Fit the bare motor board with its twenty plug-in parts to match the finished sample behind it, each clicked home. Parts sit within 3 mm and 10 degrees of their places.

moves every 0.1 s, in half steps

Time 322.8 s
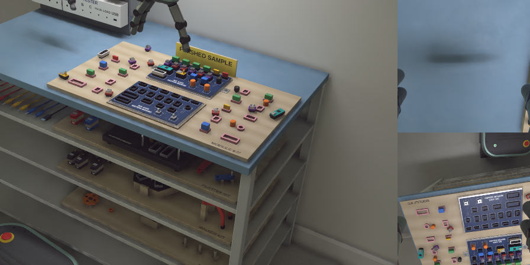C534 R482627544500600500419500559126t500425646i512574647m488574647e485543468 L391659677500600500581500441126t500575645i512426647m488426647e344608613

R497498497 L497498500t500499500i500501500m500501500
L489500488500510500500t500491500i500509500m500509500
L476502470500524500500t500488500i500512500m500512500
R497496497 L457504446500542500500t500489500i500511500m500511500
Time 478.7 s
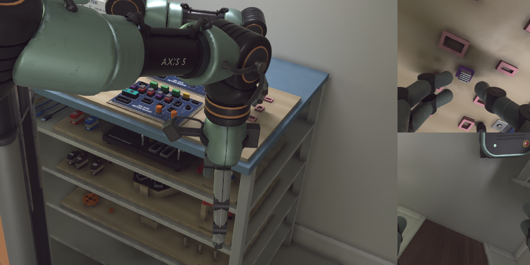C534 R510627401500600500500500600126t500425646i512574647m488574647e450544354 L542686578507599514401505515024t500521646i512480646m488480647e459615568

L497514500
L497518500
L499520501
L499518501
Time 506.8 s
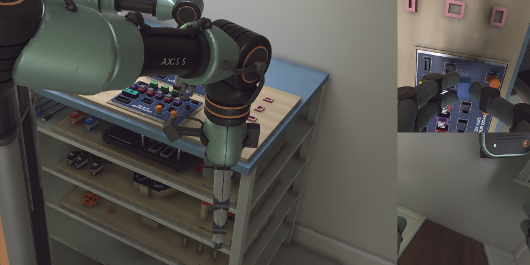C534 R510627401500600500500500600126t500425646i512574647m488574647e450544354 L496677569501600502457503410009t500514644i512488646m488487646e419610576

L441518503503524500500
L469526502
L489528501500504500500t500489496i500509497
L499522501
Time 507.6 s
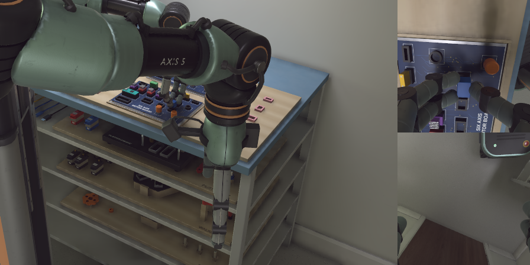C534 R510627401500600500500500600126t500425646i512574647m488574647e450544354 L490684569502600503450504413010t500514645i512488646m488487646e412607574

Lm500506498
hold
L499502504497500500500
L497502506496500502500
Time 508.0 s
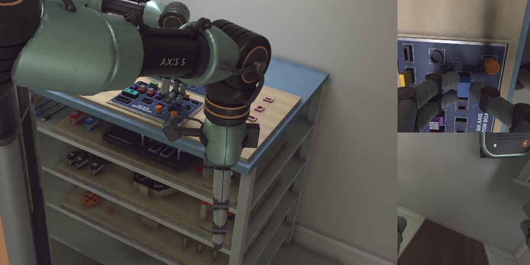C534 R510627400500600500500500600126t500425646i512574647m488574647e450544354 L490684569502600502450503413010t500514645i512487646m488487646e412607575

L499504504
L497504503
L499506501
L499506501
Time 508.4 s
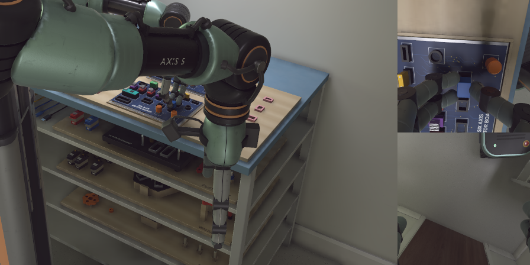C534 R509627401500600500500500600126t500425646i512574647m488574647e450544354 L490685569501600501450502413010t500514645i512487646m488487646e413607576

L499510501
L499514501
hold
L496510502
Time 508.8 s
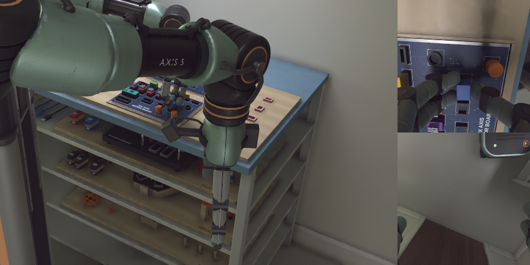C534 R509627400500600500500500600126t500425646i512574647m488574647e450544354 L490686569501600501450502413009t500514644i512488646m488487646e413607576

Lt500491497m500507498
Lm500508497
Lt500489495i500509496m500510496
L497512503t500481491i500515494m500516494
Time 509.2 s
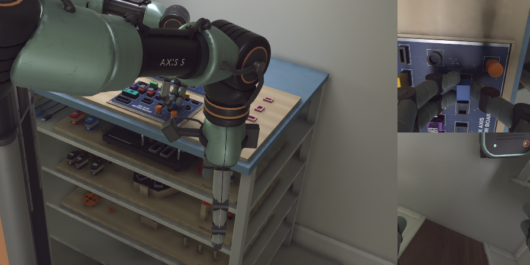C534 R509627400500600500500500600126t500425646i512574647m488574647e450544354 L490687569501600501450502413009t500513644i512488645m488487646e413607576

L497518503t500480490i500516493m500517493
L496520502t500479489i500517493m500518492
L496522502t500479489m500519491
L497520503499500501500t500478488i500518492
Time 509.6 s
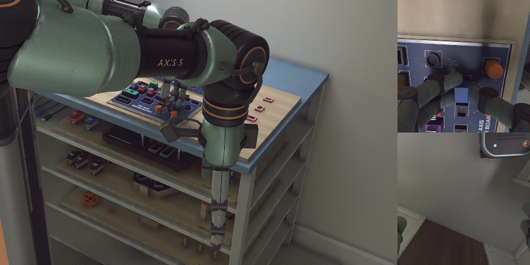C534 R509627400500600500500500600126t500425646i512574647m488574647e450544354 L490688569502600502450502414005t500511642i512492644m488486645e413608575

Lt500478489i500517492m500521491
L497518506t500478489m500522491
L497516506t500477488i500515493
L497506506
L497494506
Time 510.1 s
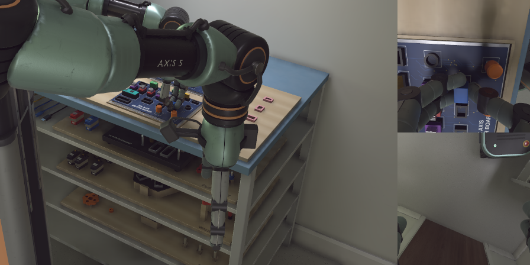C534 R509627400500600500500500600126t500425646i512574647m488574647e450544354 L490687569501600501449502414004t500511642i512494644m488486646e413608575

L497494506
Lt500479489i500513493
Lt500481490i500511494m500522490
Lt500482491i500509495m500520491
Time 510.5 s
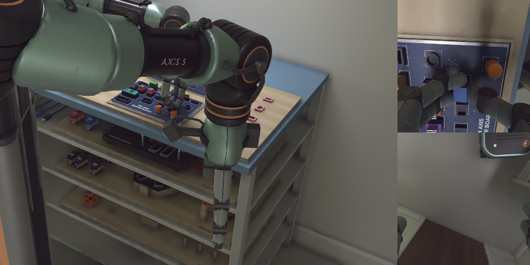C534 R510627400500600500500500600126t500425646i512574647m488574647e450544354 L490687569501600501449501414003t500510643i512495644m488485646e413607576

L499496504t500484492i500508495
L499494501i500508496m500519492
L499492501500500500500t500485493i500507496
L499486501m500518492
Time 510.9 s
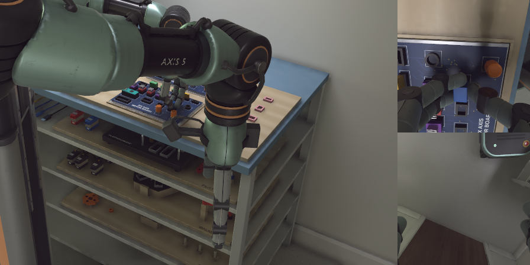C534 R510627401500600500500500600126t500425646i512574647m488574647e450544354 L490687569501600501449501414003t500511643i512495644m488485646e413607576

L499480501
L499484501t500485493
hold
hold
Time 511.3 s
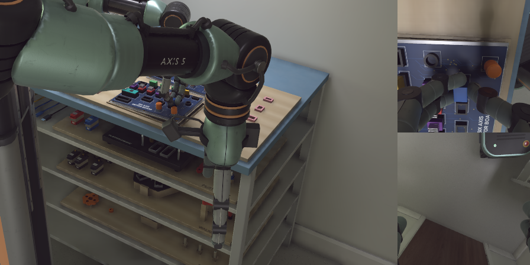C534 R510627401500600500500500600126t500425646i512574647m488574647e450544354 L490684569501600501449501414003t500510643i512495644m488485646e413607577

L497488500t500487494i500506497m500517493
L497480500t500492497i500501500m500513495
L499472501t500493498i500500501
L501470501
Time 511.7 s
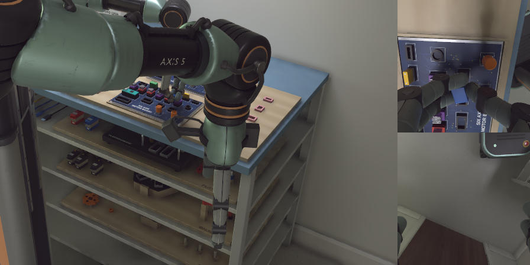C534 R510627401500600500500500600126t500425646i512574647m488574647e450544354 L490681569501600501449501414002t500510643i512496644m488486646e412606578

L515476492504500504500t500493497m500512496
L534488480509500511500t500494497i500499500m500511496
L562496464515500516500
L578504455519500520500t500496498i500498500m500510496
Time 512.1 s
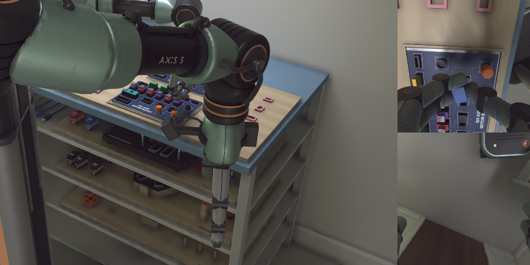C534 R509627401500600500500500600126t500425646i512574647m488574647e450544354 L497678566495600506449503414003t500510644i512495644m488485647e421613567

L571522454518500519500
L552540466514502515500t500495498m500511496
L525546485t500493497i500501500m500512496
L505540497t500491496i500502500m500513495
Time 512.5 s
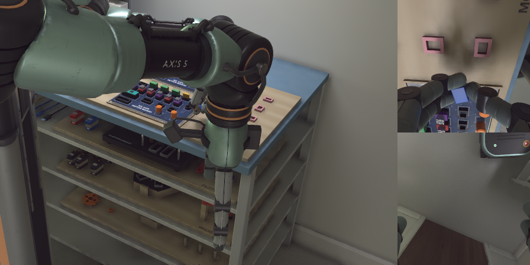C534 R510627400500600500500500600126t500425646i512574647m488574647e450544354 L508684559484597516448505415003t500510644i512495644m488485647e438618550

L495532503m500514495
L496522502t500495498i500499501m500511496
L499512501i500498501
L500506500m500510497
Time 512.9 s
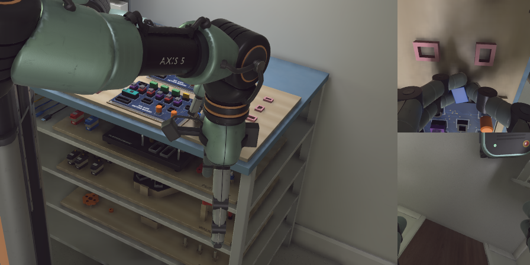C534 R509627401500600500500500600126t500425646i512574647m488574647e450544354 L508690559484598516448506415003t500510644i512495644m488486647e439618550

Lt500496499i500498501
L499500501m500509497
Li500497501
Lt500497499m500508497
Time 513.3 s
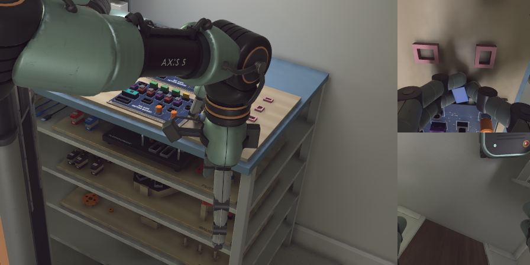C534 R510627400500600500500500600126t500425646i512574647m488574647e450544354 L508690559485598516448506415004t500511644i512494645m488486647e439618550

Lt500498499m500506498
Lt500499499i500501500m500502499
Lt500501500i500501500m500499500
Lt500502500i500499500m500498500
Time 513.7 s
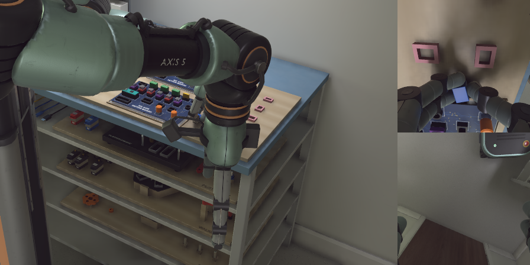C534 R510627400500600500500500600126t500425646i512574647m488574647e450544354 L508690559485598516448506415006t500512644i512493645m488485647e439618550

Lt500503500i500497500m500497500
Lt500504500i500495500m500496500
Lt500506501i500490501m500495500
Lt500506501i500490501m500497500
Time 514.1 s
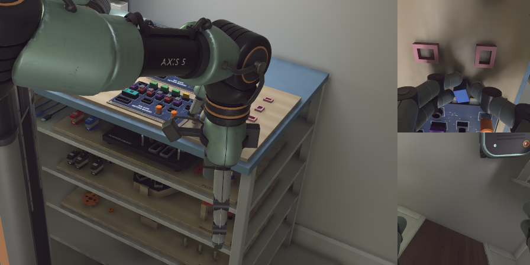C534 R510627400500600500500500600126t500425646i512574647m488574647e450544354 L508690559485598516448506415014t500516645i512489645m488481647e439618550

hold
Lm500500499
L499498501i500498500
L499490501
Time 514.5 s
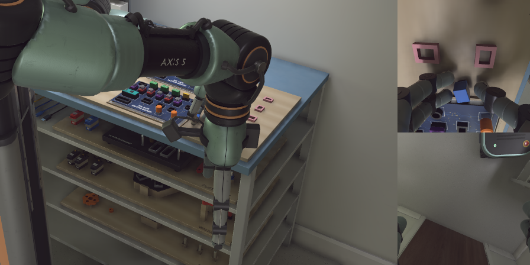C534 R510627400500600500500500600126t500425646i512574647m488574647e450544354 L508690559485598516448506415023t500520645i512481646m488480647e439618550

L499482501
L497472503501500501500
L497464503
L499474501
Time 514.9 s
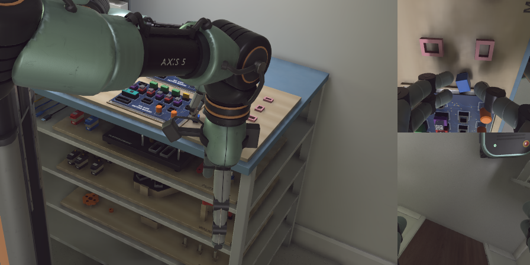C534 R510627400500600500500500600126t500425646i512574647m488574647e450544354 L508685559484597516448506415023t500520645i512481646m488480646e438618550

L499488501
hold
hold
L497498503496492496500
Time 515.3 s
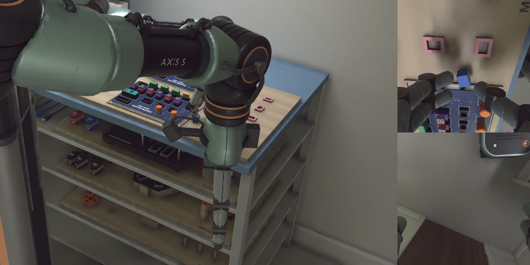C534 R510627400500600500500500600126t500425646i512574647m488574647e450544354 L508683559484597516448506415023t500520645i512481646m488480646e438618550

L495496506491482489500
L492496509485470481500
L491500510482464478500
L489506509483466480500
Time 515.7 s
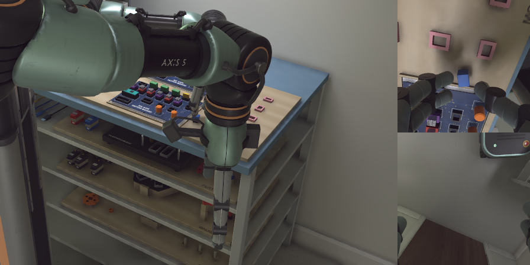C534 R510627400500600500500500600126t500425646i512574647m488574647e450544354 L507683560493600506465503406023t500520645i512481646m488480646e432617558

L493510507488476484500
L496506504494486489500
hold
hold
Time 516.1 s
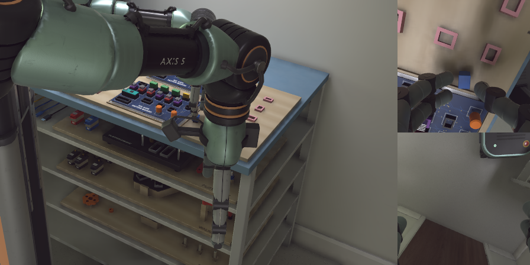C534 R510627401500600500500500600126t500425646i512574647m488574647e450544354 L506684561501600500477500403023t500520645i512481646m488480646e427615563

hold
L497506500
L497514500
L497520500
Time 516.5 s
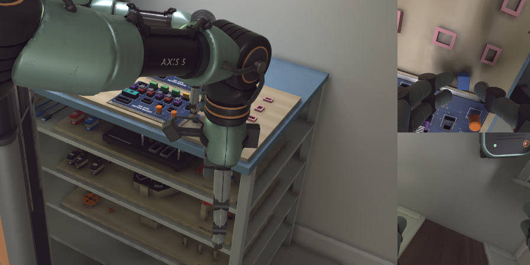C534 R510627400500600500500500600126t500425646i512574647m488574647e450544354 L506686560500600500476500403023t500520645i512481646m488480646e428615563

L499520501
L499514501
L499510501
hold
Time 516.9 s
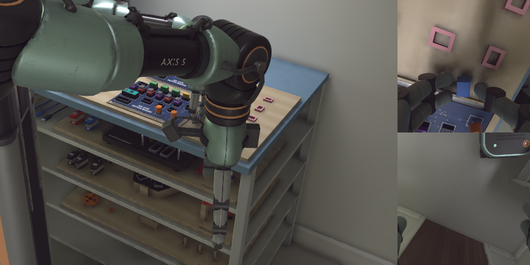C534 R510627400500600500500500600126t500425646i512574647m488574647e450544354 L507689560500600500476500403023t500520645i512481646m488480646e428616562

hold
hold
Lt500495500i500504500m500504500
L496500502
Lt500495500m500504500
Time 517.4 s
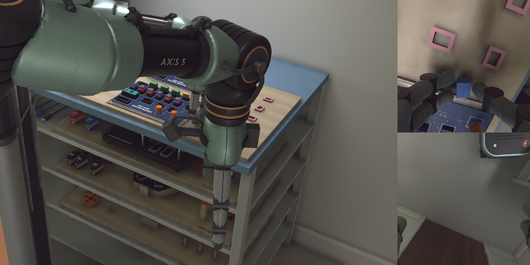C534 R510627400500600500500500600126t500425646i512574647m488574647e450544354 L506689560501600500476500403018t500517645i512483646m488482646e428615562

Lt500497500i500504500m500504500
L499498501500498500500t500497499i500501500m500502500
Lt500489496i500507498m500508498
L499494501t500482492i500512495m500513495
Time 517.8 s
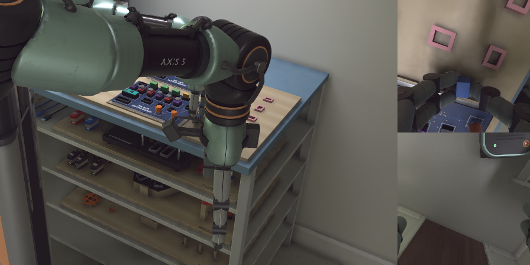C534 R510627400500600500500500600126t500425646i512574647m488574647e450544354 L506689560500600500477500403012t500514645i512485646m488485646e428615562

L499486501i500513495
L499468501t500486494
L496452502500502500500t500489495i500511496m500511496
L482448508500508500500t500490496i500510497m500509497
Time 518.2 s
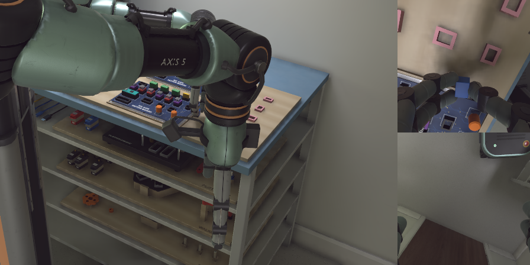C534 R510627400500600500500500600126t500425646i512574647m488574647e450544354 L506684560500600500477500403009t500512645i512486646m488486646e427615563

L464456519501518501500t500491496i500509497
L442472531503528500500i500508497m500508497
L430490539504536498500t500492497
L437508535503532497500t500493497i500507497m500507497
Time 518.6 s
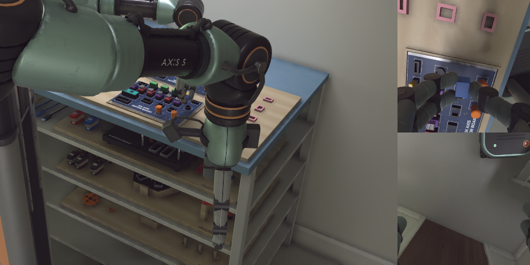C534 R510627400500600500500500600126t500425646i512574647m488574647e450544354 L496678566501600502460503408010t500513645i512486646m488486646e417610572

L453518525501524499500i500507498m500507498
L477522514500512500500i500506498m500506498
L490526505
L499522501
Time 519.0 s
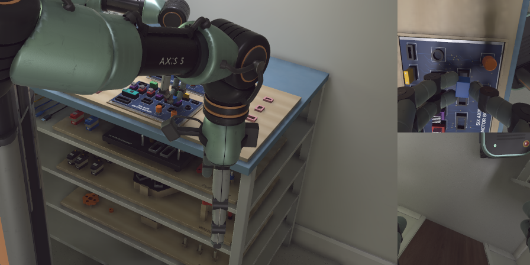C534 R509627401500600500500500600126t500425646i512574647m488574647e450544354 L490682569502600503450503413010t500513645i512486646m488486646e412607576

L500514500
L499506501
hold
hold
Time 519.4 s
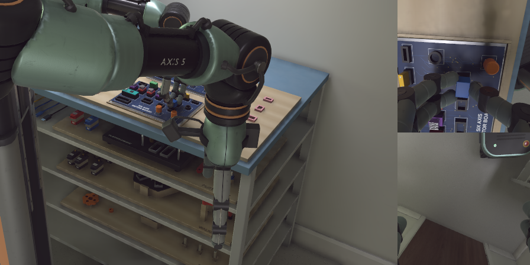C534 R510627401500600500500500600126t500425646i512574647m488574647e450544354 L490684569502600503450503413010t500513645i512486646m488486646e412607575

hold
L499500501501496499500
L496502502501490499500
L496504502
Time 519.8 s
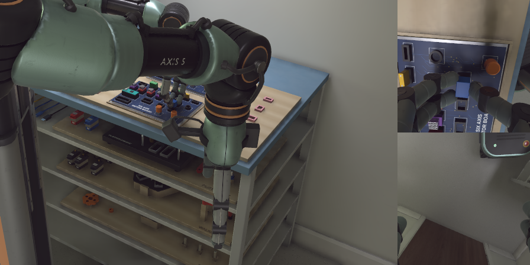C534 R510627401500600500500500600126t500425646i512574647m488574647e450544354 L490685569502600503453504412010t500513645i512486646m488486646e412607574

L496504502
L497506503
L497506503
L499510501
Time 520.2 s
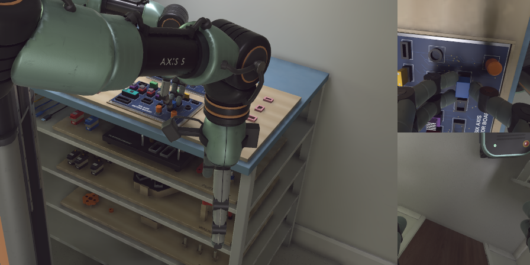C534 R509627401500600500500500600126t500425646i512574647m488574647e450544354 L490686569502600503454504411010t500513645i512486646m488486646e412607574

L499514501
hold
Li500508497m500507497
Lt500491497i500509497m500508497
